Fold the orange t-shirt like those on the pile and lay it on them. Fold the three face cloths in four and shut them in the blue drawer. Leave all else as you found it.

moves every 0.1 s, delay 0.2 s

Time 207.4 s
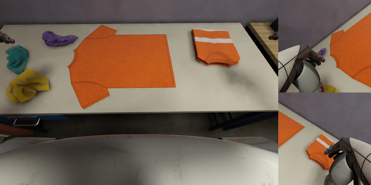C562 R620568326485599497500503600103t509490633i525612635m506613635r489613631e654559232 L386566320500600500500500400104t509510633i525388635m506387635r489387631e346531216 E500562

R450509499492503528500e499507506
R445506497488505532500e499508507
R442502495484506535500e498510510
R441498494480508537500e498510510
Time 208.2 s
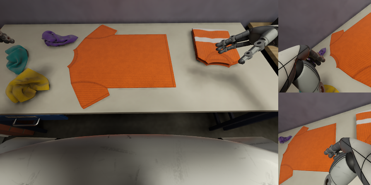C562 R572567323410535474495551586103t509490633i525612635m506613635r489613631e654564239 L386565320500600500500500400104t509510633i525388635m506387635r489387631e347531216 E500562

R466492512447516541500e496511513
R473499520440517540500e496511512
R479509528433518538500e496511512
R484519536430519535500e496511513
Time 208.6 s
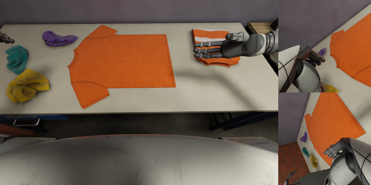C562 R556561330407464498465588533103t509490633i525612635m506613635r489613631e652569245 L386566320500600500500500400104t509510633i525388635m506387635r489387631e347531215 E500562

R489527541431521531500e495510515
R492532542434522527500e495509516
R494533539439523524500
R496532534443524523500
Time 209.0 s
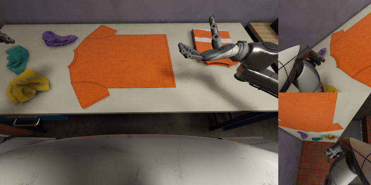C562 R552571350439459567425559469103t509490633i525612635m506613635r489613631e650574252 L386566319500600500500500400104t509510633i525388635m506387635r489387631e347531215 E500562

R496530528446525522500
R497529522448526522500
R497528515451526522500e493504522
R497527508454527522500e493500524
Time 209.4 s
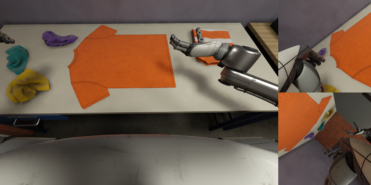C562 R552587365476513596403502475103t509490633i525612635m506613635r489613631e647577260 L386566319500600500500500400104t509510633i525388635m506387635r489387631e347531215 E500562

R497526503458528521500e492501523
R496525497461528520500e491502522
R496522492464528519500e491501522
R496520489467528517500e491500522
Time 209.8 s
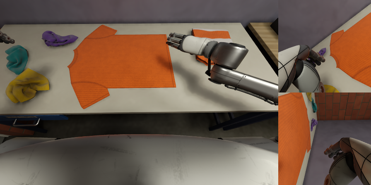C562 R551602366498566575408470525103t509490633i525612635m506613635r489613631e644579269 L386566319500600500500500400104t509510633i525388635m506387635r489387631e347531215 E500562

R497518487470528515500e491499521
R497516486474528513500e491499520
R499513485478527511500e490499519
R499510485481526508500e492498518
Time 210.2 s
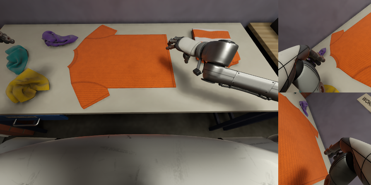C562 R550611360503593538437472572103t509490633i525612635m506613635r489613631e640579277 L386566319500600500500500400104t509510633i525388635m506387635r489387631e347531215 E500562

R500508485484524506500e492497517
R502506486487522505500e492497515
R503505488489520504500e493498513
R503503489491518502500e493498513
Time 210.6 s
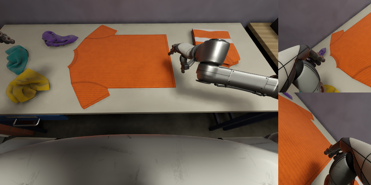C562 R550616353501599513470488595103t509490633i525612635m506613635r489613631e637578283 L386566319500600500500500400104t509510633i525388635m506387635r489387631e347531215 E500562

R502502491493515501500e494498512
R502501493495512501500e495498509
R502500494497509500500e496499507
R502500495498506500500e497499505
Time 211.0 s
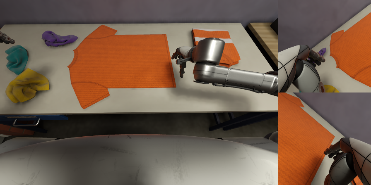C562 R551617348500600502495498600103t509490633i525612635m506613635r489613631e635577288 L386566319500600500500500400104t509510633i525388635m506387635r489387631e347532215 E500562

hold
R501499499499501500500
R501499499
hold
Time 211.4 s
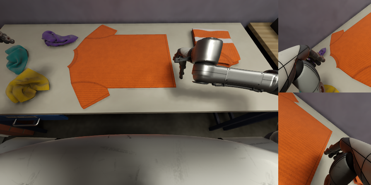C562 R551617348500600500499500600103t509490633i525612635m506613635r489613631e634577289 L386566319500600500500500400104t509510633i525388635m506387635r489387631e347531215 E500562

hold
hold
hold
R501499499
R502499499
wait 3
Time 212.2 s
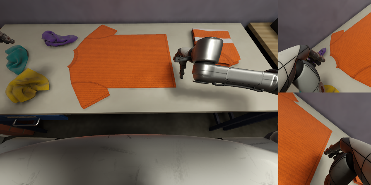C562 R552617347500600500499500600103t509490633i525612635m506613635r489613631e635577289 L386566319500600500500500400104t509510633i525388635m506387635r489387631e347531215 E500562

hold
L500502500
L500506501e499503503
L500511502e498508503
L500516503e498510504
L500520504500501500500e498512506
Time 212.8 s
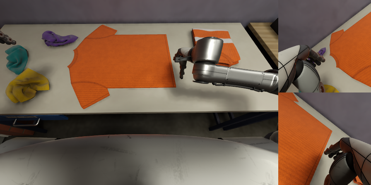C562 R552617348500600500499500600103t509490633i525612635m506613635r489613631e634577289 L386568320500600500500500400104t509510633i525388635m506387635r489387631e346533216 E500562

L502524506e497514507
L504528506501502499500e498517507
L507531506501503499500e498518508
L510533507501503500500e497520511
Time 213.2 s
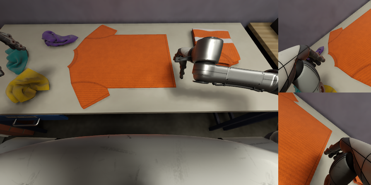C562 R552617347500600500499500600103t509490633i525612635m506613635r489613631e635577289 L386579323501600499498499400104t509510633i525388635m506387635r489387631e346539218 E500562

Re500500500 L513535507500504500500e498522515
Re500501500 L517536507500505500500e498523516
L521536506501506500500e499523515
L524535505501507500500e500522518
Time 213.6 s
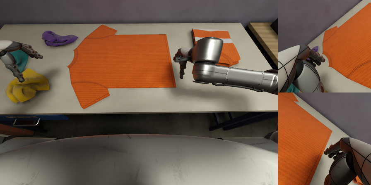C562 R552617347500600500499500600103t509490633i525612635m506613635r489613631e635577289 L391595327500600499492499400104t509510633i525388635m506387635r489387631e345548224 E500562

L526533503501508500500
L527530502501509499500
L528528501501509499500e501516517
L527524500501508500500e501512518
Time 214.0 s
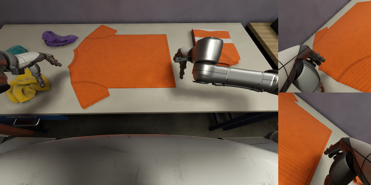C562 R552617347500600500499500600103t509490633i525612635m506613635r489613631e634577288 L402609328500600499480499402104t509510633i525388635m506387635r489387631e345557231 E500562

L525521498500507500500e501511516
L522517497500507499500e502511513
L518513497501506499500e502507511
L514509497501505500500e501504509
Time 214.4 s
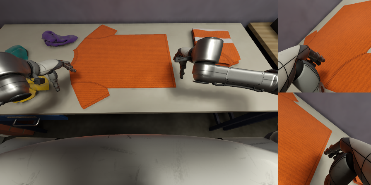C562 R552617347500600500499500600103t509490633i525612635m506613635r489613631e634577288 L413620328500600500468500405104t509510633i525388635m506387635r489387631e345561238 E500562

L510506498e501503508
L505503498e500502503
L502500499500501499500e500501501
hold
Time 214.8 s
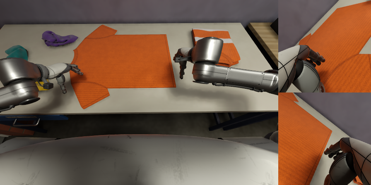C562 R552617347500600500499500600103t509490633i525612635m506613635r489613631e634577288 L417622328500600500465500406104t509510633i525388635m506387635r489387631e346562241 E500562

L500499499500500500500
hold
R500500500t500501500r500498500 L502500499t500499500i500501500r500502500e499492506
R500502499t500506501i500497501m500498500 L504501498t500494501i500503501m500502500e497471514
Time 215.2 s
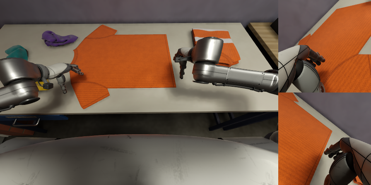C562 R552617347500600500499500600103t509490633i525612635m506613635r489613631e635577288 L417622328500600500465500406104t509510633i525388635m506387635r489387631e346562241 E500562

R500504499t500502501i500498501r500498500 L506503496t500498500i500502500r500502500e497455521
R500506499t500503501i500497501m500499500r500497500 L508505494500501500500t500498501i500502501m500501500r500503500e500450527
R499508498t500511502i500496501m500497500r500495500 L506505491t500490501i500506501m500503500r500506500e502453524
R499509498t501503500i500500499m500497500r500497500 L504505489500499499500t501496500i500503500m500503500r500503500e504467518
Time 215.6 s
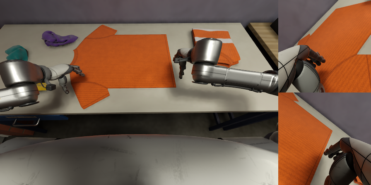C562 R551618348500600500499500600100t509493634i525609636m506611635r489610631e634578288 L419624327499600500464500407101t509507634i525390636m506389635r489390631e345546249 E500562

R499510497t500501499i500498499m500495500r500496500 L505506489500499499500i500503499m500505500r500504500e503481514
R499510497t500498498i500498499m500495500r500495500 L506508490t500500499i500501499m500505500r500505500e502492512
R499510498t500501499i500496500m500495500r500495500 L506508491t501497500i500504500m500505500r500505500e502498510
R499509499t501504500i500495500m500495500r500495500 L507507492t501495500i500505500m500505500r500505500e501503508
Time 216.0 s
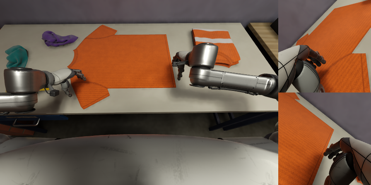C562 R551623347500600500499500600092t510498634i525606635m506606635r489605631e633581287 L421627323500600501465500406091t510502634i525395635m506394635r489396631e346537255 E500562

R499510498t501506500i500495500m500495500r500495500 L507508492t501495500i500505500m500505500r500505500e501506507
R500511498t501506500i500495500m500495500r500495500 L506509491t501496500i500504500m500505500r500505500e501507506
R500510498t501505500i500495500m500495500r500495500 L505508492t501496500i500505500m500505500r500505500
R500510498501499500500t501505500i500495500m500495500r500495500 L505507493t501496500i500505500m500505500r500505500
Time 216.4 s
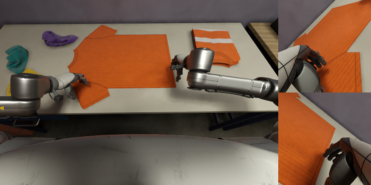C562 R550628346500600500499500600079t511504634i525600635m506600635r489598631e633584286 L424631319500600500465500406079t511496634i525401635m506400635r489402631e347538258 E500562

R499510498t501505500i500495500m500495500r500495500 L505508493t501496500i500505500m500505500r500505500
R499511498t501505500i500495500m500495500r500495500 L504509492t501496500i500505500m500505500r500505500
R500511498t501505500i500495500m500495500r500495500 L504508493t501496500i500505500m500505500r500505500
R500511498t501505500i500495500m500495500r500495500 L504508493t501495500i500505500m500505500r500505500
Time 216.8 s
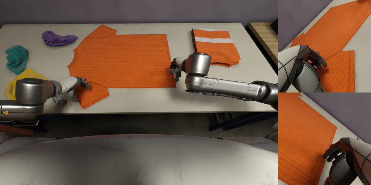C562 R550632346500600500499500600067t512510634i525593635m506593635r489592631e632587285 L425635317500600500465500406068t512491634i525408635m506407635r489408631e347542258 E500562

R500511498t501505500i500495500m500495500r500495500 L504509493t501495500i500505500m500505500r500505500
R500511498t501504500i500495500m500495500r500495500 L503509494t501496500i500505500m500505500r500505500
R500511498t501504500i500495500m500495500r500495500 L503509494t501496500i500505500m500505500r500504500
R500511498t501504500i500495500m500495500 L503509494t501496500i500504500m500505500r500503500
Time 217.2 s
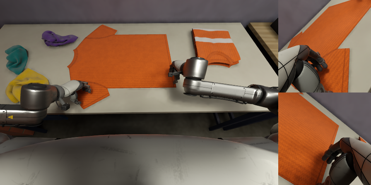C562 R550638346500600500499500600055t513516634i525587635m506587635r489586631e631590283 L427639314500600500465500406056t513485634i525414635m506413635r489415631e347546259 E500562

R500511498t500504500i500498500m500499500 L502509494t501496500i500503500m500504500r500502500
R500509499t501515498i500492499m500496499r500499500 L502506495t500498500m500501500
R500506499t500501500i500498500m500498500e499501500 L502504496t500490499i500506499m500503499
Rt500506500i500495500m500497500 L501502498t500500501i500501500m500501500
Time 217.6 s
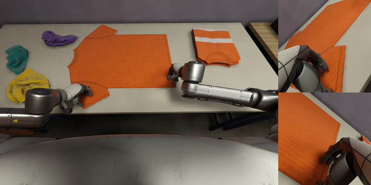C562 R549642346500600500499500600044t514522633i525581635m506583635r489582631e631592281 L428642312500600500465500406047t513481634i525418635m506418635r489418631e347550259 E500562

R500500499t499494501i500503500m500500501 Lt500497500i500502500m500502500
Ri500502500 Lt499503500i500498500m500499500
hold
Li500498500m500499500
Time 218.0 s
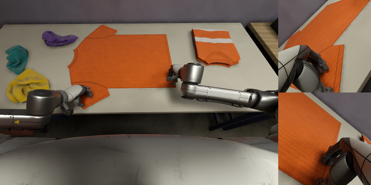C562 R549643345500600500499500600042t514522634i525580635m506581636r489582631e631592282 L428643312500600500465500406042t514478634i525421635m506419635r489418631e347551259 E500562

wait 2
L501499498
hold
L500499499
hold
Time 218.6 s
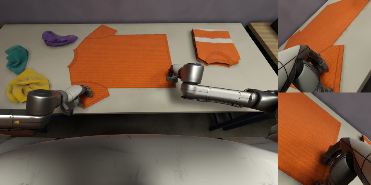C562 R549643345500600500499500600044t514521634i525581635m506581636r489582631e631592282 L428643312500600500465500406045t514480634i525419635m506418635r489418631e347551259 E500562

hold
R501500499
R501501499 L501500499
R501502499 L501502499
R500503499 L500503499
R500503499 L500503499
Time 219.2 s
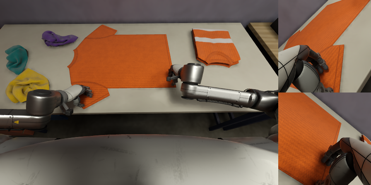C562 R549644345500600500499500600044t514521634i525581635m506581636r489582631e631592281 L428643312500600500465500406045t514480634i525419635m506418635r489418631e347551259 E500562

R501503499 L501503499
R501504499 L501503499
R501504499 L500503499
R500503499 L500503499
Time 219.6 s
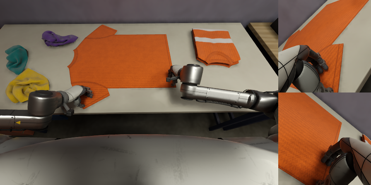C562 R549645345500600500499500600044t514521634i525581635m506581636r489582631e630593281 L428645312500600500465500406045t514480634i525419635m506418635r489418631e347552259 E500562

R500503499 L501502499
R501503499 L501502499
hold
Rm501501500
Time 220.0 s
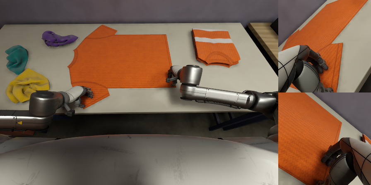C562 R549646346500600501499499600044t514521634i524580635m506581635r489582631e630594281 L428646312500600500465500406045t514480634i524419635m506419635r489418631e347553259 E500562

Ri501501500 Lm501500501
Lt500500501i501500501
Rr500498500 Lt500498501i501502501m500502501r500502500
R500503500500500500500t500507499i500497500m500499500r500494500 L500501500500500500500t500492499i500503500m500502500r500505500
Rt501517497i499491499m499496499 L501502500t502481496i499510498m500506499r500507500
R501502501501500500500t502528493i499486497m499493498 L501502501501500500500t502473493i499515497m500509498r500507500
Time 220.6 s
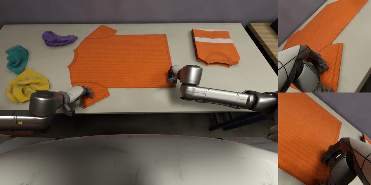C562 R549646346500600501499499600040t514523633i525579635m507580635r489578631e630594281 L428646313500600501465501406038t514475634i525421636m507421635r489421631e347553259 E500562

R501502501t503530491i498482496m500490498r500497500 L501501501t502476493i499515497m500509498
R501501500t501519494m500491499r500496500 L501500500t500487496m500506499r500505500
R500500500t499508498i499492499m500493500r500494500 L501500500t498499500m500504500r500506500
R501500501t498501500i500495499r500494500 L501499501t497507504i500500501m500502501
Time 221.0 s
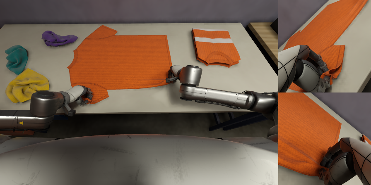C562 R549646347500600502499498600003t519549628i523566633m506570633r489573631e630594280 L428646313501600502465502406002t519451628i524435633m507430633r489428631e347554259 E500562

R501501502t498498502i500497500m500498501r500494500 L501499501t497507503i500499501r500503500
R501501502t498495503i501499501r500495500 L501500501t497509503i501497501m500499501r499500500
Rt498494503 L501500501t498510503i501496502m500498501r500498500
R500501501t498494502i501501501m500500501r500497500 L501500502t498510503i501495502
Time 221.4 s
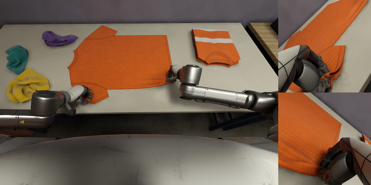C562 R549646348500600502499498600005t518544631i524564634m506567634r489566631e630594281 L429646314500600502465502406010t517460632i524435634m507432634r489432631e347554260 E500562

R500501502r500497500 L501500502t499506502i500498501m500500501r501500500
R500501502t499497501 L501501501t500498500r500504500
R501501502t499501500i500500501m500499500 L501501501t501489497i499505498m500503499r500505500
Rt500509498i499496499m500498500 L501501502t502479493i499511497m500505498
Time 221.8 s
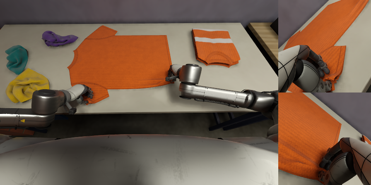C562 R549646349500600502499498600008t517540632i525564634m506566634r489563631e629594282 L429646315500600502465502406017t516465633i525433635m507432635r489432631e348555261 E500562

R501501501t501518494i499491497m500495499 Lt503473489i498515495m500508497
R501501502t502522490i498488495m500493497r500499500 L502500502t501479491i499512496r500502500
R500501502t502522490i498487495m500493498r500498500 Lt501480490i499512495m499505498
R500501501t502522489i498486495 L501499501t501480490i499514495m499505499r500503500
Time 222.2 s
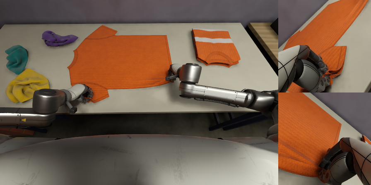C562 R549646350500600502499498600000t518546631i524562633m506563633r489562631e629594282 L429646316501600502465502406000t518452630i524437634m507438632r489436631e348555261 E500562

R501501501t502522489m500494498 L501500502t501480490
R501501502t502524488i498485494m500493497r500498500 L501500502t501480490i497515494m500504499r500502500
Rt502524488i498485494 L501500501t502479490i497516494m500504499r500502500
Rt502524488 L501500500t502479490
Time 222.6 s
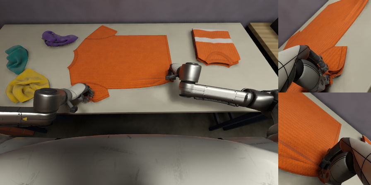C562 R549646350500600502498498600000t518546631i524561634m507562634r489561631e629594283 L429646317501600502465502406000t519451630i525437634m506440633r489439631e348555262 E500562

Rt502524489 Lt502479490
Rt502524489 Lt502480490m500505498r500502500
Rt502524489i499484494m499493498r500499500 Lt502479489i497517493
Rt502525488m499492497 Lt502478489i497518493
Rt502525488 Lt502478489
Rt503526487i497483493m499491496r500499500 Lt502478489m500506498
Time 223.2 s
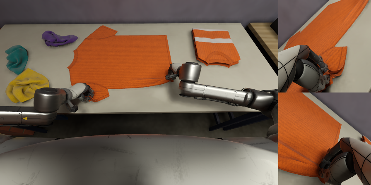C562 R549646351500600502498498600000t518546632i525561634m507562634r489559631e629594283 L430646317501600502465502406000t519451631i525437635m506440633r489442631e348555262 E500562

Rt503526487 Lt502477489
Rt503526487 Lt502477489r500501500
Rt503526487r500499500 Lt502477488
Rt503526487 Lt502477488i496519492m500507497
Rt503526487 Lt502477488
Rt503526487 Lt502477488
Rt503526487 Lt502476488
R500501500t503526487 L500499500t502476488
R500499500t503526487 L500495501500499500500t502476488
R500497500t503526487 L500490503t502476488r500501500
R501494501t503526487 L500484506500498500500t502476488i498520492
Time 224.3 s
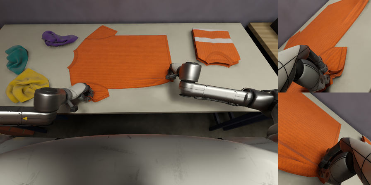C562 R549646351500600502499498600000t518546632i526560634m506561634r489557631e629594283 L430646317501600502465502406000t519451632i524437635m506441634r489443631e348555262 E500562

R501491502499500500500t503526487m500491497 L501479508499498500500t502476487
R500490502t503526487 L501478509499498501500t502476487e501483509
R500491501499500500500t503526487 L501479509499498501500t502476487
R501492502499500500500t503527487i496483493r499499500e500492507 L500480511499497500500t502476487
